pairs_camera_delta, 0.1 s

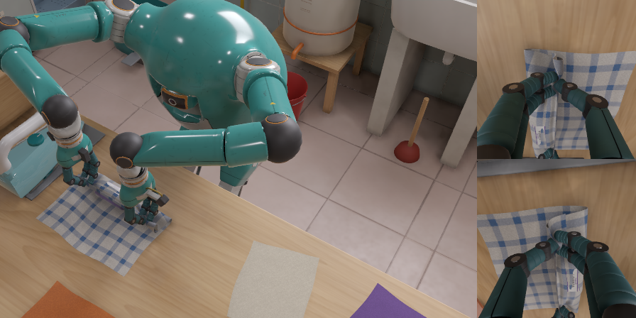R -380 52 1297, 0 65 76, 57 -62 54, 0, tips 0 -5 145, 12 5 146, -12 5 146. L -221 136 1226, 0 66 75, -57 62 -54, 0, tips 0 5 146, 12 -7 146, -12 -6 147. Base. Camera 1052, 0 -66 -75

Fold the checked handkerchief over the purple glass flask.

R: position x=-7 y=+13 z=+2 rotation rx=+0.1 ry=-0.1 rz=+0.1 grip=+12 thumb thumb_x=+0 thumb_y=-17 thumb_z=+0 index index_x=+0 index_y=+17 index_z=+0 middle middle_x=+0 middle_y=+17 middle_z=+0 | L: position x=-5 y=+13 z=+2 rotation rx=-0.1 ry=+0.0 rz=-0.1 grip=+12 thumb thumb_x=+0 thumb_y=+17 thumb_z=-1 index index_x=+0 index_y=-16 index_z=+0 middle middle_x=+0 middle_y=-16 middle_z=-1 | base forward=+0 left=+0 turn_left=+0.0
